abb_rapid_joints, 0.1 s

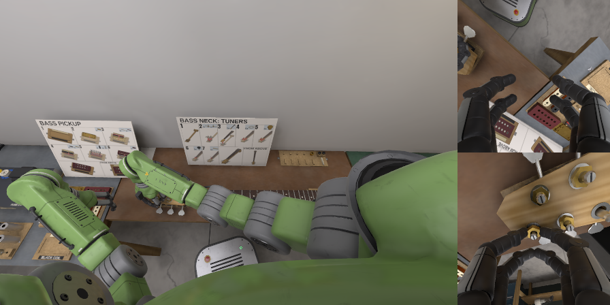R joints -48 32 10 56 149 123 -46, 396 235 64, -17 12 -98, -59 -81 0, 14, tips 19 -15 146, 18 15 146, -18 7 143, -18 -5 143. L joints 35 -26 73 64 121 146 19, 386 412 134, 0 -1 -100, -39 92 0, 55, tips 19 36 147, 18 -36 147, -18 -36 147, -18 35 147. Torso joints 839. Base. Head -16 57. Camera 100 -17 792, 52 -15 -84, -28 -96 0
T_ROB_R: MoveAbsJ [-48.4,32.2,10.2,55.9,149.0,123.3,-46.5], vmax, fine, tool0;
T_ROB_R: g_MoveTo 14.0;
T_ROB_R: Set_thumb [18.7,-14.7,146.3];
T_ROB_R: Set_index [18.4,15.3,146.4];
T_ROB_R: Set_middle [-18.4,6.5,143.4];
T_ROB_R: Set_ring [-18.4,-5.5,143.0];
T_ROB_L: MoveAbsJ [35.1,-26.0,73.5,64.4,121.3,146.4,19.1], vmax, fine, tool0;
T_ROB_L: g_MoveTo 55.3;
T_ROB_L: Set_thumb [18.5,35.7,147.0];
T_ROB_L: Set_index [18.4,-35.6,146.7];
T_ROB_L: Set_middle [-18.4,-35.8,146.8];
T_ROB_L: Set_ring [-18.4,35.3,146.9];
Set_torso [838.7];
Set_base [0.0,0.0,0.0];
Set_head [-16.0,57.0];

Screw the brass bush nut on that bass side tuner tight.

T_ROB_R: MoveAbsJ [-48.7,28.4,9.7,63.0,150.8,118.4,-13.6], vmax, fine, tool0;
T_ROB_R: g_MoveTo 0.2;
T_ROB_R: Set_thumb [18.9,-4.2,142.3];
T_ROB_R: Set_index [18.4,-2.6,139.3];
T_ROB_R: Set_middle [-18.4,-0.7,140.4];
T_ROB_R: Set_ring [-18.4,1.2,140.1];
T_ROB_L: g_MoveTo 55.1;
T_ROB_L: Set_index [18.4,-35.2,146.3];
T_ROB_L: Set_middle [-18.4,-35.8,146.9];
T_ROB_L: Set_ring [-18.4,35.2,147.0];
